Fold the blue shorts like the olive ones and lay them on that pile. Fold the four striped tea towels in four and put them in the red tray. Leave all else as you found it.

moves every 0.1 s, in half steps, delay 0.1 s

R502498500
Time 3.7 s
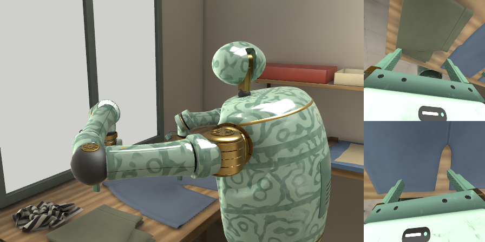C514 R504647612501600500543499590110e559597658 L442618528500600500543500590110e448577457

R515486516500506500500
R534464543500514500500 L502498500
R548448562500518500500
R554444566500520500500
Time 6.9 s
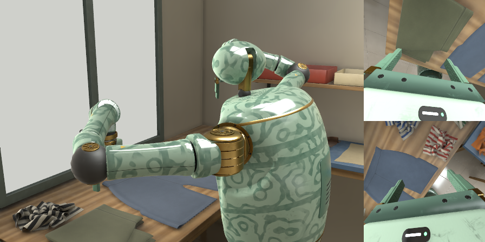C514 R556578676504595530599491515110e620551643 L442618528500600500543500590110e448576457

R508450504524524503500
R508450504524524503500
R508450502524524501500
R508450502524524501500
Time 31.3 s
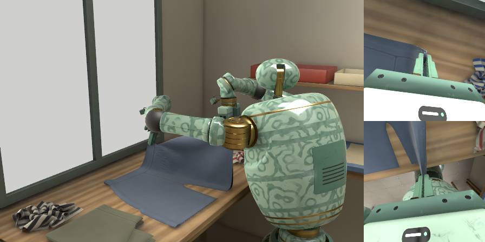C514 R551615640507600495558500582003e591576698 L463641700473595519558500582008e476591617

R506498506 L508498508 B499504501
R510498508 L510498510 B498505502
R512498512 L512498514 B498506502
R514500514 L515500518500502500500 B497507503
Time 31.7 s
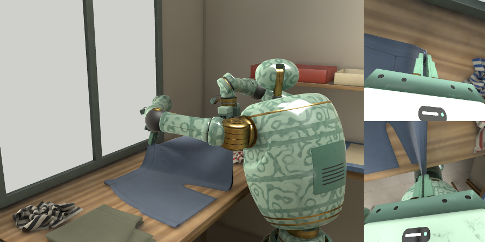C514 R551615640507600495557500582003e591576698 L463641700473595519558500582008e476591617

R515498516500502500500 L517498521 B497509503
R517498517 L519498523 B497511503
R519498521 L521498525 B497512503
R521500523500502500500e519506521 L523498527500502500500 B496512504
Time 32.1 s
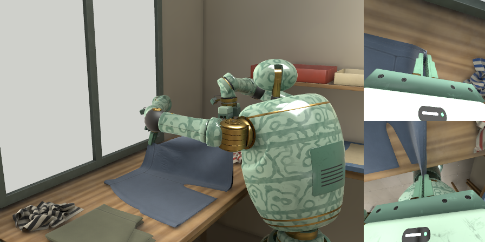C514 R551615640506600495558500582003e591575698 L463641700474595519558500582008e475591617

R523498525e521508523 L527498529 B496513505
R523498525 L529496531502502500500 B495514505
R525500527502502500500 L527500535502502500500 B495515505
R525500527 L527500535 B495515505
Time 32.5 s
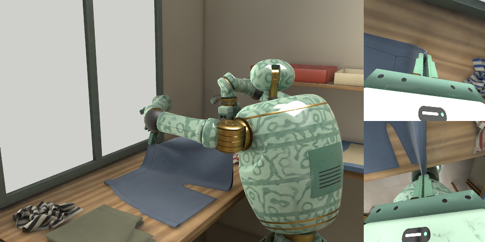C514 R551615640506600495557500582003e590576698 L464641700474595519557500582008e475591617

R525498529500502498500 L531498535500502502500 B495515505
R527498531500502498500 L531498537500504502500 B495516505
R527498529500502500500e533504527 L531498537 B495517505
R527498529500502500500e531508525 L531498537 B495517505
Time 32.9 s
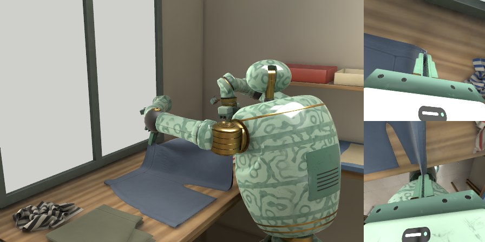C514 R552615640507600495557500582003e591576698 L464641700473595519558500582008e475591617

R527498529 L531498537500502500500 B494516506
R527498531500502500500 L531496539 B494516506
R525498527502502500500 L529496535502502500500 B495515505
R525500529 L529498535502502500500 B495515505
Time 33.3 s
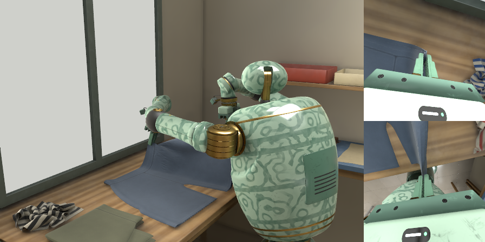C514 R551615640506600495557500582003e591577697 L463641700474595518557500582008e477592617

R525500527500502500500 L527500533 B495515505
R525498525500504500500e533508519 L527498533500502502500 B496515505
R521496523 L525496529500502502500 B496514504
R519498523 L523498527 B496512504
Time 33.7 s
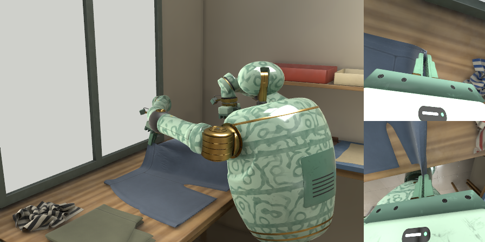C514 R552615640506600495558500582003e593578696 L463641700474595519557500582008e480593617

R519500521 L523498525500502500500 B496511504
R519498519500502500500 L521496523 B497510503
R515498516 L517498521 B497509503
R512498514 L515500518 B497508503
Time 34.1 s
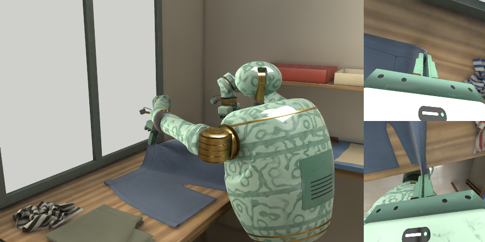C514 R551615640506600495557500582003e594578694 L463641700474595518558500582008e485593618

R512498512 L512498514502502502500 B498507502
R510500508 L510498512 B498505501
R506500506 L506498510 B499504501
R504498504e510490502
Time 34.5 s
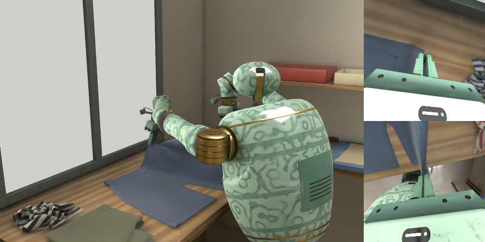C514 R551615640506600495557500582003e595578693 L463641700473594519558500582008e488593618

Re506490500 L502498502500500500500
R502498500500502500500
hold
R502500498
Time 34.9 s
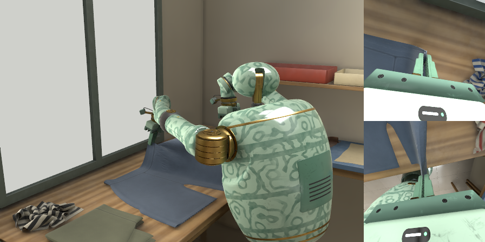C514 R551615640506600495558500582003e596577693 L463641700473595519558500582008e490593618

L500498498
hold
hold
B500501500
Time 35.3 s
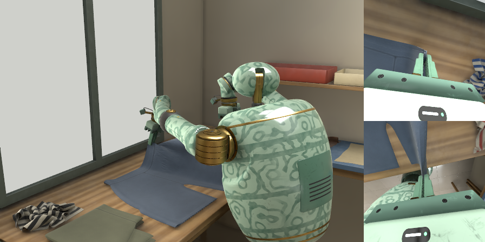C514 R552615640506600495558500582003e596577693 L463641700473594519558500582008e490593618

B498506500
B495516500
B491528500
B487538501
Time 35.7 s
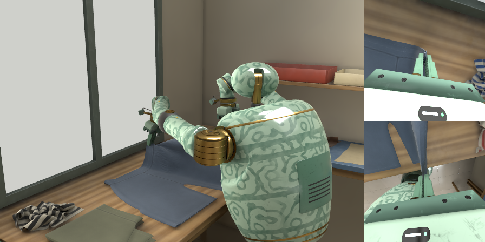C514 R549615637506600495558500582003e594577691 L461641697473594519558500582008e488593616

B485545501
B483551501
B482555500
B481556500
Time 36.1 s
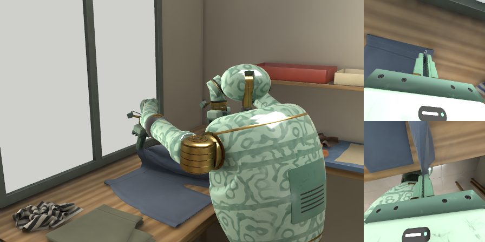C514 R537615619506600495558500582003e583577675 L449641679473594519557500582008e477593599

B482556501
B483552501
B485547501
B487539501
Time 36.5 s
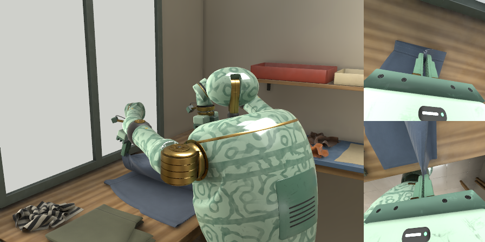C514 R523615599507600496558500582003e569577655 L435641659473594519557500582008e463593579

B490529500
B493519500
hold
hold
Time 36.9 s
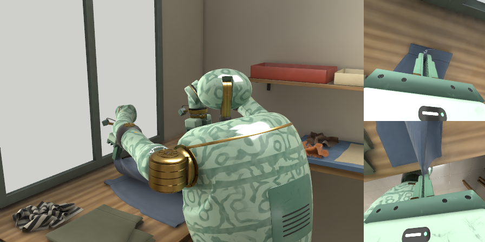C514 R517615589507600496557500582003e561577643 L428641649473594519557499582008e455593567

hold
hold
hold
hold
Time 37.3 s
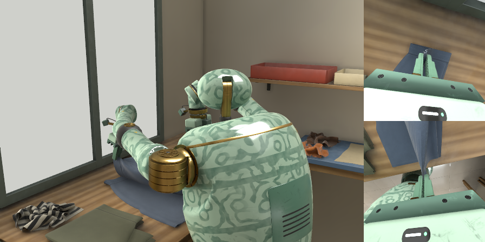C514 R517615589506600495557500582003e561577643 L428641649473594519557500582008e455593567

hold
hold
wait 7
B500499500
B503492500
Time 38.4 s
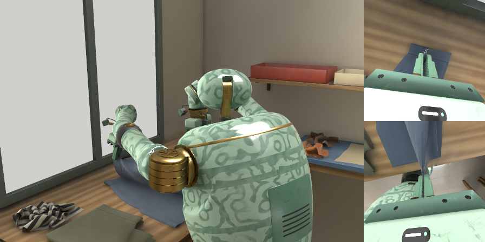C514 R517615589506600495557500582003e561577643 L428641649473594519557500582008e455593567

B506481501
B510470501
B512462500
B514457500
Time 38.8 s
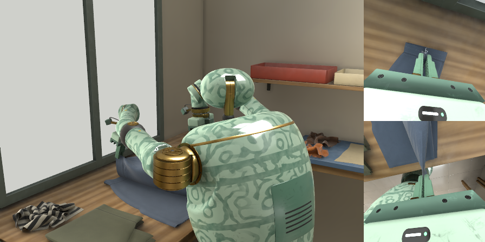C514 R521615595507600496557500582003e565577649 L432641655473594519557499582008e459593573

B515454501
B515456501
B513461501
B510469501
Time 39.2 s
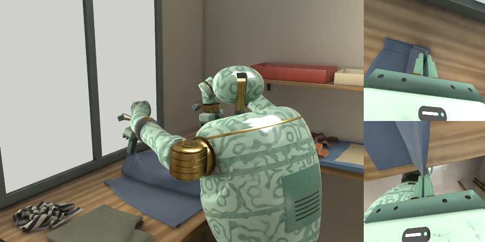C514 R532615612506600495557500582003e576577665 L443641671473594519557500582008e470593589

B507479501
B504490500
hold
hold
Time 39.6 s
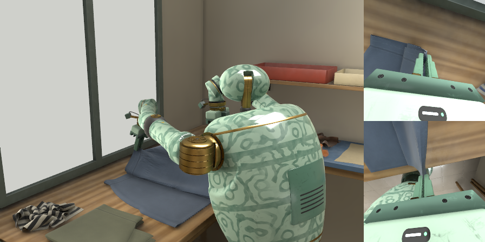C514 R537615620506600495557500582003e581577674 L449641680473594519557500582008e476593598

hold
hold
hold
hold
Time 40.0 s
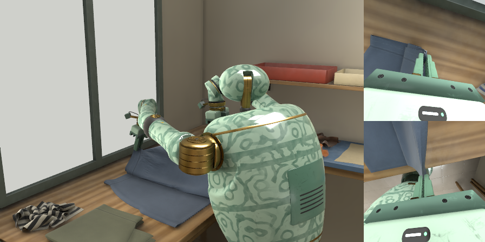C514 R537615620506600495557500582003e581577674 L448641679473594519557500582008e475593597

hold
hold
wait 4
R498474494502500504500e508464492 L502478502500500502500
R494450490504500508500e521416479 L504458504502500502500
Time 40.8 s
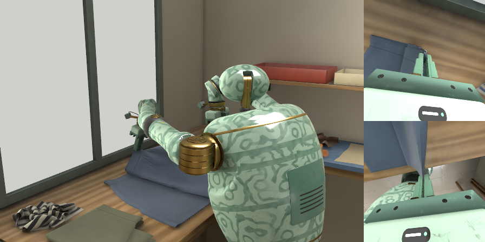C514 R537615620506600495557500582003e581577674 L448641679473594519557500582008e475593597

R492438486506500510500e541376459 L506444504502500504500
R490444488506500510500e548376448 L504450504502500504500
R492464494504500508500e533424463 L504470504
R498486498 L502490502
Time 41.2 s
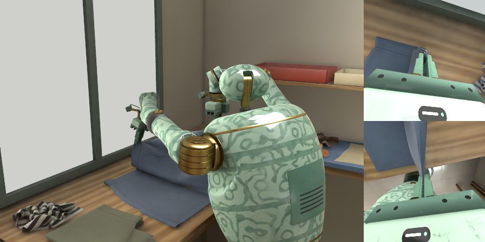C514 R535604618501600500557500582003e588556666 L449632680471594520557500582008e479589599

hold
hold
hold
hold
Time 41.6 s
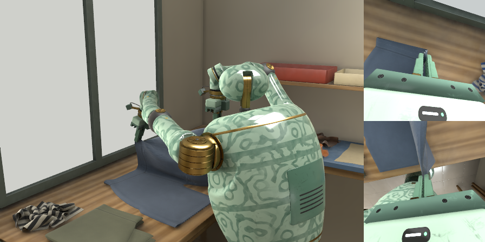C514 R535603618499600500557500582003e590553665 L449631681471594520557500582008e480588599

hold
hold
hold
hold
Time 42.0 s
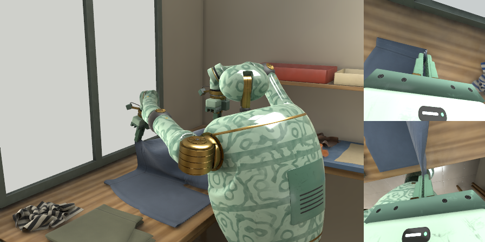C514 R535603618499600500557500582003e590553665 L449631681471594520557500582008e480588599

hold
hold
hold
hold
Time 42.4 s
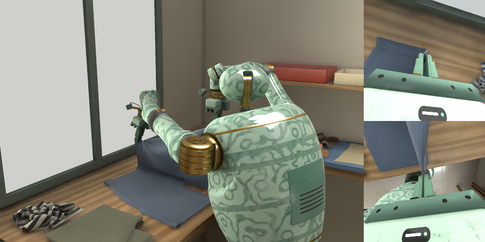C514 R535603618499600500557500582003e590553665 L449631681471594520557500582008e480588599

hold
hold
hold
hold
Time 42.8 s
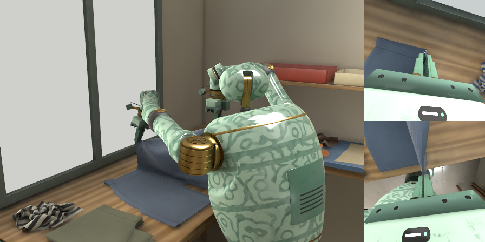C514 R535603618499600500557500582003e590553665 L449631681471594520557500582008e480588599

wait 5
R489516476500500494500 L490510486506502496500
R474538457502500490500 L479524471510504490500
R462550445502500488500 L471534459512506486500
R464550447500500490500 L475534461512506486500
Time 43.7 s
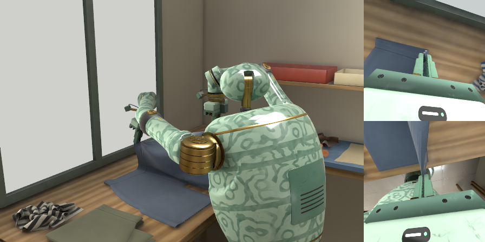C514 R532607614503600501557498582003e583553662 L447633678474594523558496581008e469590593

R468548449500500492500 L479532465512506488500
R468546449502500492500 L477530465510506488500
R466550447502500490500 L475532461510506486500
R466548451500500490500 L475530463512504488500
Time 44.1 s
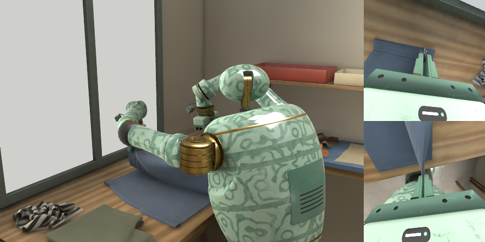C514 R525617603511599501556493582003e567555655 L442641671484593532561484578008e453595581

R468546455500500492500e439530466 L479530467510504490500
R475540459500498494500e447530468 L481528471506504490500
R477540463500498494500e453530470 L481528473506504490500
R475540463500500494500e457532471 L481528473506502492500
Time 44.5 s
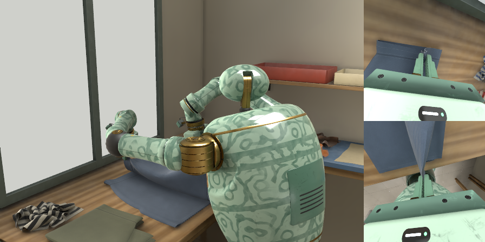C514 R518627593518598502555489583003e553561647 L437647664493592538561474575008e445601570

R475540461500500494500e457532467 L481530473506502492500
R475540463500500496500e463528463 L481526473506502492500
R475540463500500496500e463532463 L481526473506502492500
R477536465498500496500e467530465 L483526475506502494500
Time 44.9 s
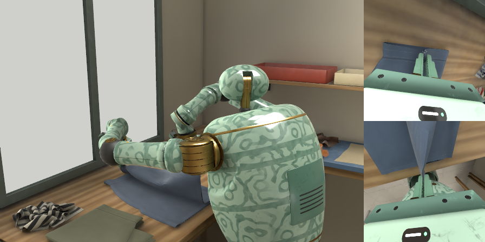C514 R513636585522597502555486583003e544567640 L433654658500591542561467572007e441606563

R485524477e479520477 L489516484504502496500
R496506492500500500500 L496504494
hold
R502500500 L502500498
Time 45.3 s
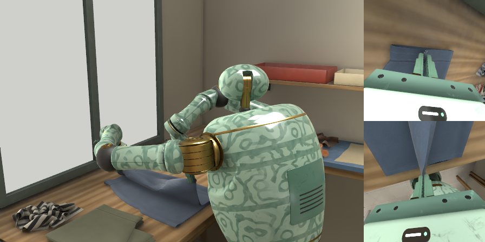C514 R509641581524597501554486583003e539571635 L430657655503589545560462570007e439609558

hold
hold
hold
R502496498
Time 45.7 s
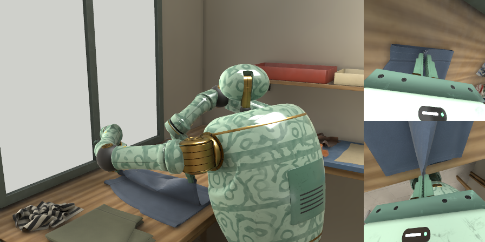C514 R509641581524597501554486583003e539571635 L430657655503589545560463570007e439609558

hold
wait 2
L502498500
R502500502 L504498502 B500501500
R504498504 L504498506 B499502500
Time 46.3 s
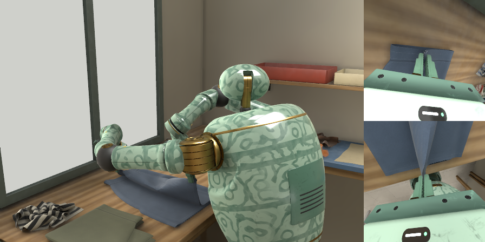C514 R509641580524597501554486583003e539571635 L430657655503589545560463570007e439609558

R506498508 L506498508 B499504500
R508498510 L508498510 B498506501
R510500512 L510498514 B498508501
R512500514500500498500 L513498516 B497509501
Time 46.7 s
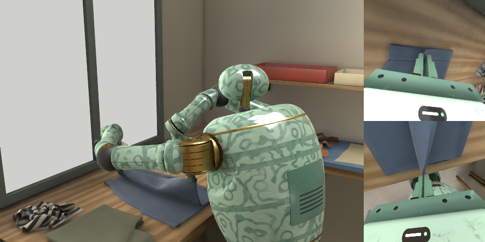C514 R509641581524597501554486583003e539571635 L430657655503589545560463571007e439609558

R515498518 L515498519 B497510501
R515498521 L517498523500502500500 B496511502
R517498521 L517498523 B496512502
R519500523 L519498525 B496513502
